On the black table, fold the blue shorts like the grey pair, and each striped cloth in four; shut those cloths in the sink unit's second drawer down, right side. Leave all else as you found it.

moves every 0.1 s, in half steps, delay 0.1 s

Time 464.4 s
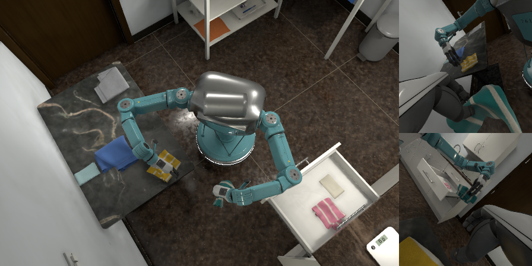C569 R452893348521597485579474444056t515512625i521582625m504582625e393867430 L516885318500600501595500468004t514468625i521450625m504449625e598862332

hold
hold
hold
hold
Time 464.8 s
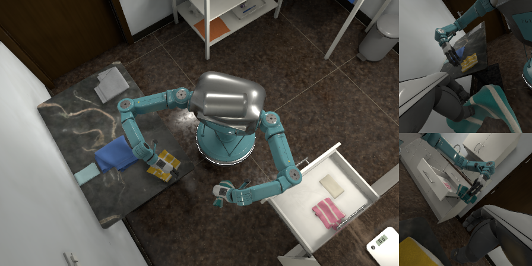C569 R452893348521597485579474444056t515512625i521582625m504582625e393867430 L516885318500600501595500468004t514468625i521450625m504449625e598862332

R493506511502500503500
R487512523505500506500
R482518529506502508500
R481522530507502509500
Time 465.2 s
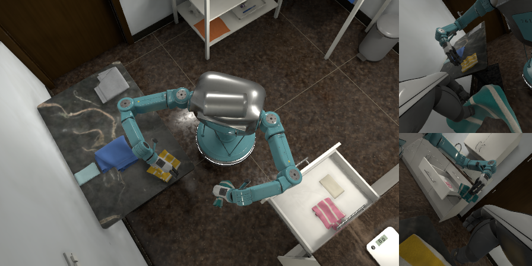C569 R451895350519597487579477444056t515512625i521582625m504582625e393867432 L516885318500600501595500468004t514468625i521450625m504449625e598862332

R479528532507500512500
R482534532508500514500
R485538527511502514500
R489540519510502513500
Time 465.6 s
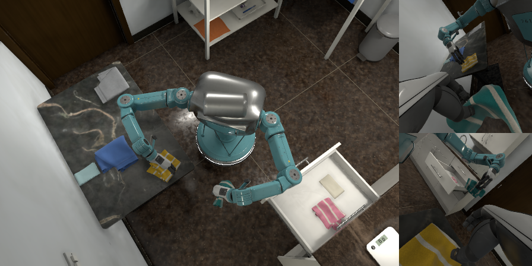C569 R446901357510599492580487442056t515512625i521582625m504582625e392867437 L516885318500600501595500468004t514468625i521450625m504449625e598862332

R493540513509500511500
R495538509506500508500
R496536505505500506500
R498532501504500505500
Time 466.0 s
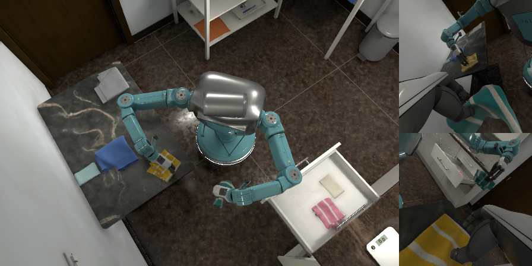C569 R444909361502600498581497441056t515512625i521582625m504582625e392868438 L516885318500600501595500468004t514468625i521450625m504449625e598862332

R500518500
hold
hold
hold
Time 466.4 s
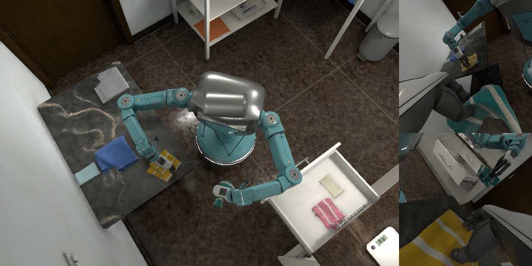C569 R444914361500600500581500441056t515512625i521582625m504582625e392870437 L516885318500600501595500468004t514468625i521450625m504449625e598862332

R500502500
R500504500
R500506500
R500506500
R500508500
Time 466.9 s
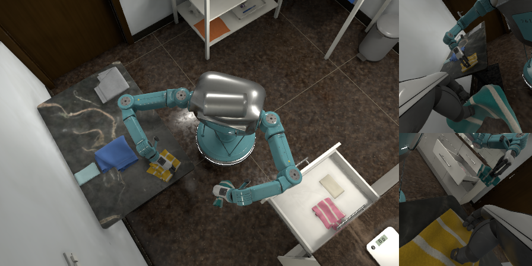C569 R444915361500600500581500441056t515512625i521582625m504582625e392870437 L516885318500600501595500468004t514468625i521450625m504449625e598862332

R500508500
R500506500
R500508500
hold
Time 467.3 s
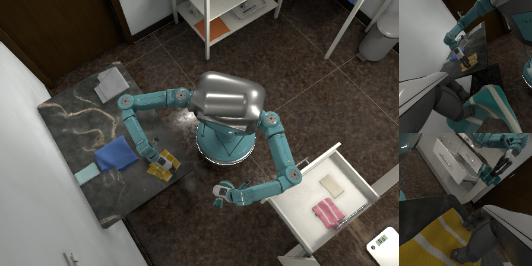C569 R444916361500600500581500441056t515512625i521582625m504582625e392870437 L516885318500600501595500468004t514468625i521450625m504449625e598862332

R500506500i501500501
R500508500
Rt500501500
hold
Rt500501499i500501500
hold
Rt500505500i500495500m500495501
Rm500495500
Rt500506501m500495500
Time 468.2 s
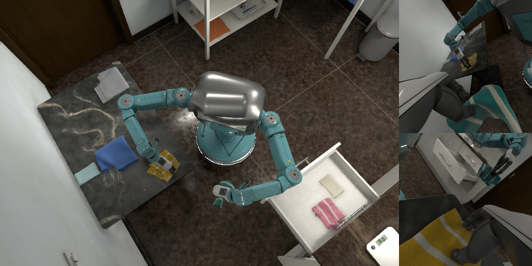C569 R444916361500600500580500441055t515512624i521581626m504581625e392870437 L516885318500600501595500468004t514468625i521450625m504449625e598863332

R498508501t500505500i500494500m500495500
Ri500494500m500495500
Rt500505500i500494500m500495500
R500510500t500505500i500493500m500495500
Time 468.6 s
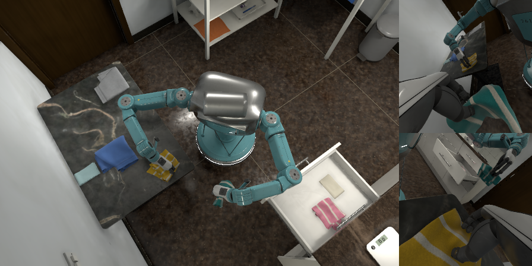C569 R444916361500600500580500441046t515514624i521575626m504575625e392870437 L516885318500600501595500468004t514468625i521450625m504449625e598862332

Rt500505500i500493500m500495500
Rt500506500i500493500m500495500
R498508501i500492499m500495500
Rt500506500i500492499m500495500
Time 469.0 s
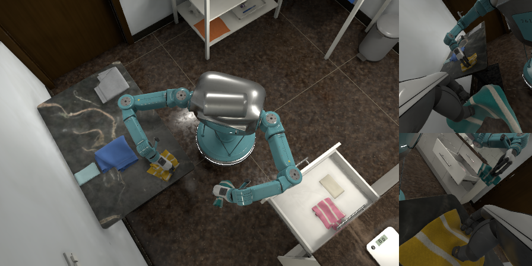C569 R444916361500600500581500441037t515517625i521569626m504569625e392870437 L516885318500600501595500468004t514468625i521450625m504449625e598862332

R498510501t500506500i500493500m500495500
Rt500507500i500495500m500495500
Rt500507500i500495500m500495500
Rt500508499i500493499m500495500
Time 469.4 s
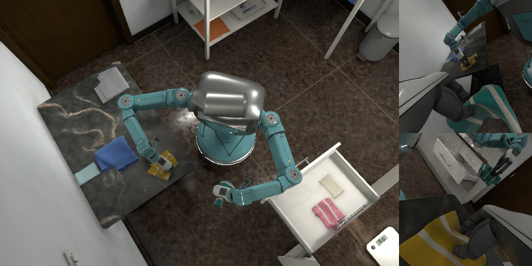C569 R444916361500600500580500441027t515520625i521561626m504563625e392870437 L516885318500600501595500468004t514468625i521450625m504449625e598862332

Rt500503499m500495500
R500508500i500494500m500495500
Ri500495500m500495500
R498508501i500494500m500495500
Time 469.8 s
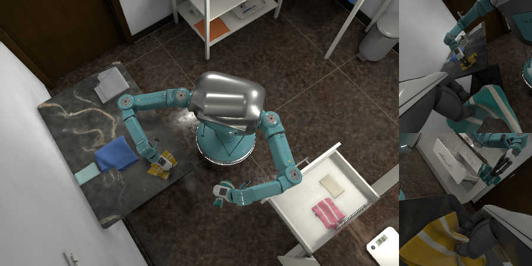C569 R444916361500600500581500441018t515523624i521555626m504558625e392870437 L516885318500600501595500468004t514468625i521450625m504449625e598863332

Ri500493499m500495500
R497510502m500495500
Rm500495500
Ri500499500m500495500
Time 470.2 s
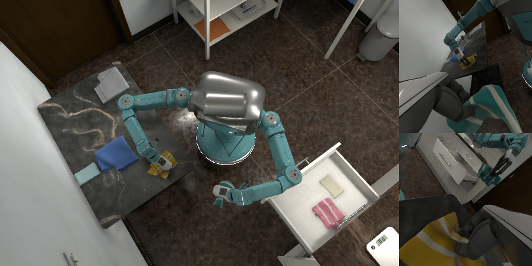C569 R444916361500600499581499441014t514522624i521549625m504552625e392870437 L516885318500600501595500468004t514468625i521450625m504449625e598862332

Rt501506500i500498499m499500500
Rt501510499i499495498m500500499
R498510501t502514498i499492497m500499499
Rt502514497m500498499
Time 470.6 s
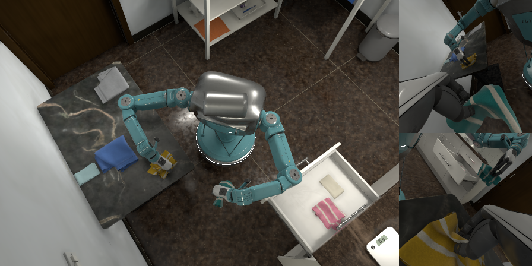C569 R444916361500600500581500441011t514523625i521548625m504549625e392870437 L516885318500600501595500468004t514468625i521450625m504449625e598862332

Rm500497499
Rt502512497
Rt502511498
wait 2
Rt502512498m500497500
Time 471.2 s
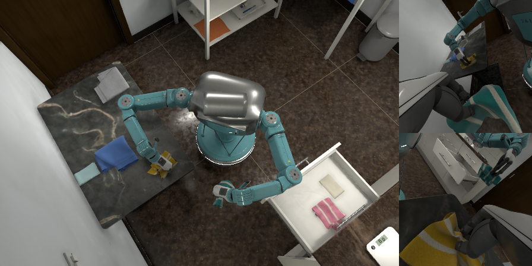C569 R444916361500600500581500441005t514527624i521546624m504547625e392870437 L516885318500600501595500468004t514468625i521450625m504449625e598862332

hold
hold
Rm501497499
R498508501t502513497
hold
R500510503
Rt502512497
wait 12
R498496501
R497490502
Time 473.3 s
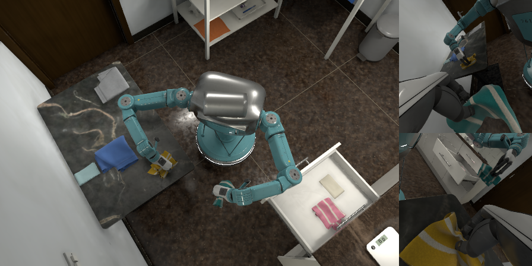C569 R444916361500600499581500441004t514528624i521546624m505547625e392870437 L516885318500600501595500468004t514468625i521450625m504449625e598862332

R498482501
R498472501
R500466500
R500464500503500500500
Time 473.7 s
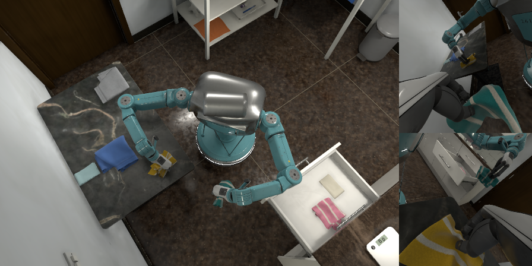C569 R443911361500600500581500441003t514529624i521546624m505547625e392869438 L516885318500600501595500468004t514468625i521450625m504449625e598862332

R500460497
R501458494500500500500
R504460492
R504464492
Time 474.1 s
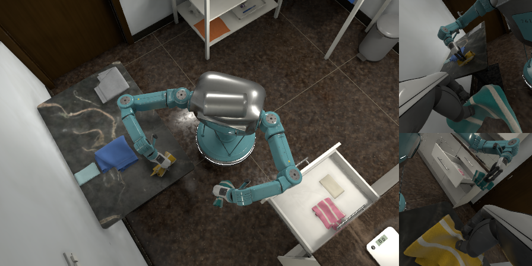C569 R443902361500600501581500441003t514529624i521546624m505547625e392867436 L516885318500600501595500468004t514468625i521450625m504449625e598862332

R503468490
R503470490
R505474491
R504480492
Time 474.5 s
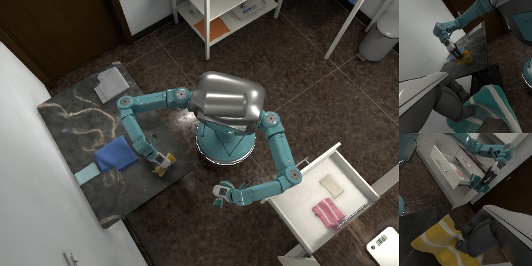C569 R444895359500600501581500441003t514529624i521546624m505547625e392866432 L516885318500600501595500468004t514468625i521450625m504449625e598862332

R502490496
hold
hold
hold
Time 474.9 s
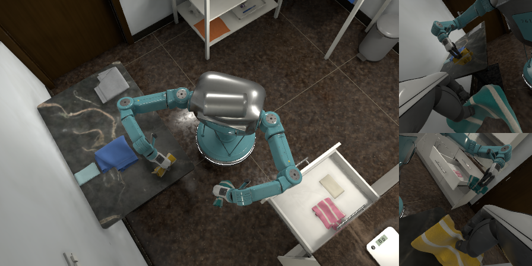C569 R445893358500600501581500441003t514529624i521546624m505547625e393865430 L516885318500600501595500468004t514468625i521450625m504449625e598862332

R500500500
hold
hold
hold
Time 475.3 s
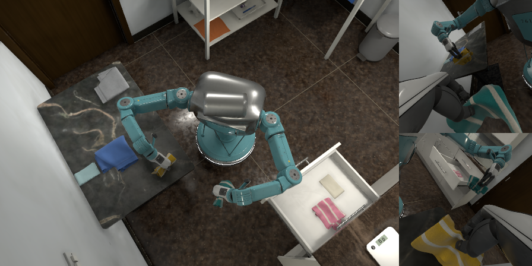C569 R445893358500600501581500441003t514529624i521546624m505547625e393865430 L516885318500600501595500468004t514468625i521450625m504449625e598862332

hold
hold
hold
B501500502
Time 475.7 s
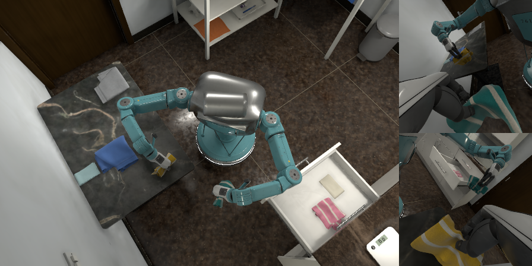C569 R445893358500600501581500441003t514529624i521546624m505547625e393865430 L516885318500600501595500468004t514468625i521450625m504449625e598862332

B504501509
B508501519
B512502530
B515503539
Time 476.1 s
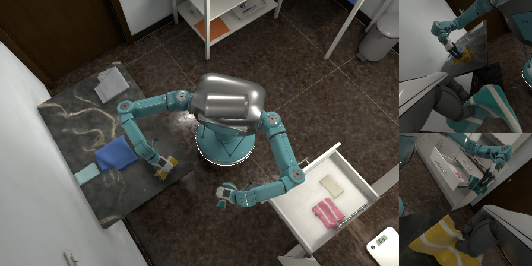C569 R449893352500600501583500444003t514529624i521546624m505547625e393865425 L521885315500600501596500472004t514468625i521450625m504449625e601862332

B519504547
B522505555
B525506561
B527506567
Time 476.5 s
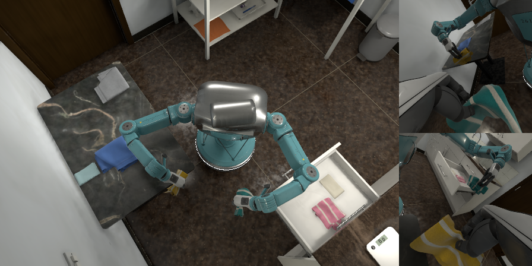C569 R466893330500600501591500458003t514529624i521546624m505547625e399865396 L543885305500600501599500487004t514468625i521450625m504449625e619862335

B528506572
B529507575
B531508577
B531508578
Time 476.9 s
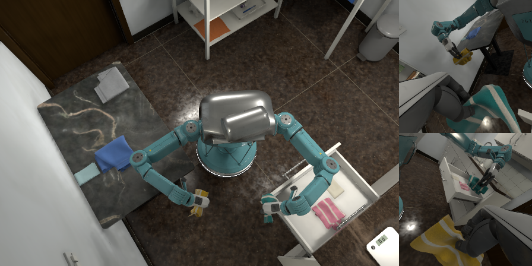C569 R497893305500600501598500479003t514529624i521546624m505547625e417865355 L578885298500600501599500510004t513468625i521450625m504449625e644862343

B531507577
B530507575
B528507571
B526506567
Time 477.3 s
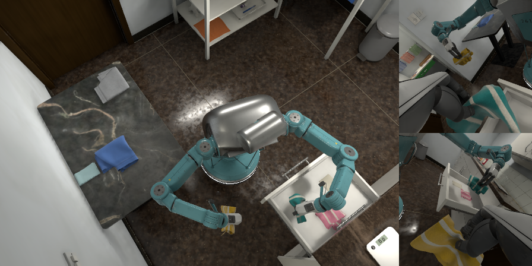C569 R535893285499600501600500503003t515529624i521546624m505547625e445865315 L615885298500600501594500533004t513468625i521450625m504449625e669862358

B524505562
B522505555
B519504547
B516503538
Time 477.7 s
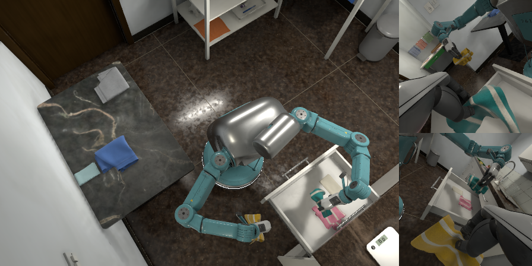C569 R567893278499600501598501521003t515529624i521546624m505547625e475865289 L643885305500600501587500550004t513468625i521450625m504449625e686863374

B512502529
B508501520
B503501510
hold
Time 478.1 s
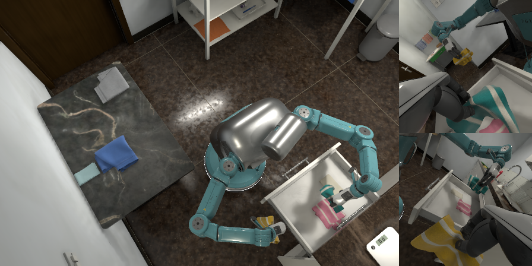C569 R581893276499600500596501529003t515529624i521546624m505547625e491865278 L655885309500600501582500557004t513468625i521450625m504449625e693863383

hold
hold
hold
hold
